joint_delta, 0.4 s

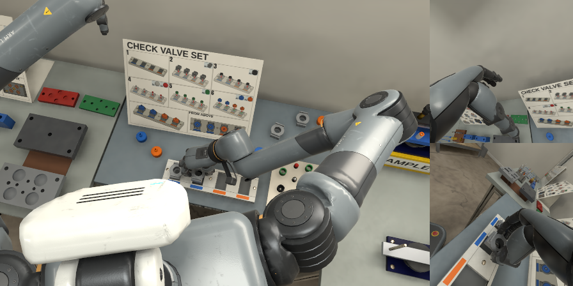R joints 62 69 -113 123 17 -13 40, 377 -94 62, 0 1 -100, 30 95 1, 38, tips 17 18 124, 26 73 125, 6 72 125, -14 42 57. L joints 84 46 -50 101 62 -97 65, 624 47 506, 0 0 -100, -100 0 0, 96, tips 17 13 122, 29 -106 123, 6 -107 125, -18 -107 121. Torso joints 798. Camera 24 -73 1032, 41 -9 -91, -21 -98 0

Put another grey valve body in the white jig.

R519489475486512517482485t501514498i499493499m500493498r500500500
